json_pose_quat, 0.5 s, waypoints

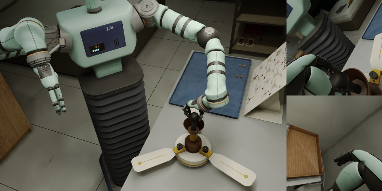R 471 -240 1410, 0 0 -100, 100 0 0, 81, tips 13 -10 103, 18 89 104, 3 90 105. L 446 242 1074, 0 -1 -100, 89 46 0, 36, tips 14 -14 105, 18 -63 106, 4 -62 105. Base. Camera 1129 -182 1938, -71 22 -67, 38 92 -10
{"right": {"position": [0.471, -0.240, 1.410], "rotation": [0.001, 0.707, 0.707, 0.000], "gripper": 0.081, "thumb": [0.013, -0.010, 0.103], "index": [0.018, 0.089, 0.104], "middle": [0.003, 0.090, 0.105]}, "left": {"position": [0.446, 0.242, 1.074], "rotation": [0.002, 0.521, 0.853, -0.003], "gripper": 0.036, "thumb": [0.014, -0.014, 0.105], "index": [0.018, -0.063, 0.106], "middle": [0.004, -0.062, 0.105]}, "base": [0.000, 0.000, 0.000]}

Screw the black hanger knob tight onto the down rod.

{"right": {"position": [0.471, -0.241, 1.410]}, "left": {"position": [0.446, 0.242, 1.071], "rotation": [0.002, 0.893, 0.449, 0.000], "gripper": 0.021, "thumb": [0.013, -0.023, 0.103], "index": [0.018, -0.055, 0.105], "middle": [0.004, -0.059, 0.104]}}
